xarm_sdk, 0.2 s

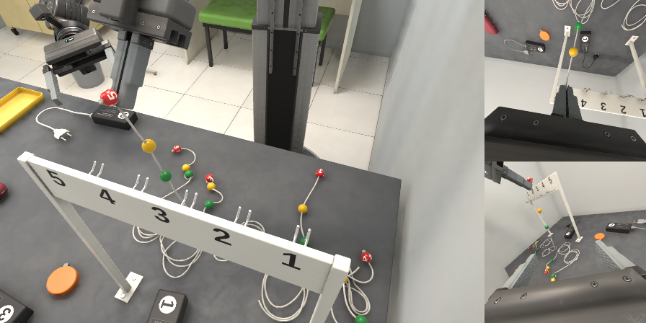R 468 -323 218, 78 57 -25, 54 -82 -17, 110. L 646 -116 350, 64 -18 -75, 28 96 0, 2. Camera 923 97 582, -65 -17 -74, -21 98 -4
right.set_servo_cartesian([467.9, -323.3, 218.1, -145.0, -72.3, -0.2])
right.set_gripper_position(850)
left.set_servo_cartesian([645.9, -116.0, 349.5, 179.7, 41.6, 163.6])
left.set_gripper_position(13)

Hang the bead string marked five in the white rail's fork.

right.set_servo_cartesian([467.8, -323.1, 218.3, -144.9, -72.3, -0.3])
left.set_servo_cartesian([670.3, -120.1, 337.3, 179.7, 41.9, 166.1])
left.set_gripper_position(0)
